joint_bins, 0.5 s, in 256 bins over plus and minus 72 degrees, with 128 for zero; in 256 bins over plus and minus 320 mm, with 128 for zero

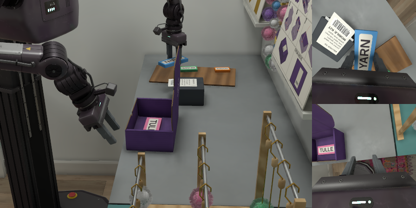R joints 47 73 -65 117 -50 -11 106, 443 -204 160, 32 37 -87, 33 -91 -26, 45. L joints 84 91 -104 111 -72 -8 -10, 333 451 136, 1 0 -100, -88 48 0, 49. Torso joints 796. Base. Camera 1031 -1080 767, -41 80 -44, 89 45 -2

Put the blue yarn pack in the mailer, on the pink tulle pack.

128 128 128 128 128 128 128 103 136 99 115 152 127 117 219 99 128 128 128 128
